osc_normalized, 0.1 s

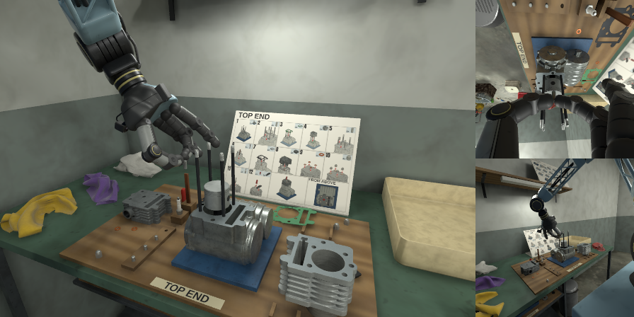R 619 -47 238, 12 -53 -84, 99 11 7, 0, tips 0 -14 158, 30 95 176, 0 9 160, -30 95 177. Base. Camera 204 -407 442, 82 45 -35, 48 -88 -1

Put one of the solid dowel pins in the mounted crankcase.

[0.004, -0.018, 0.013, 0.000, 0.000, 0.000, 1.00, 0.000, 0.000, 0.000, 0.000, 0.000, 0.000, 0.000, 0.000, 0.000, 0.000, 0.000, 0.000, 0.000, 0.000, 0.000]
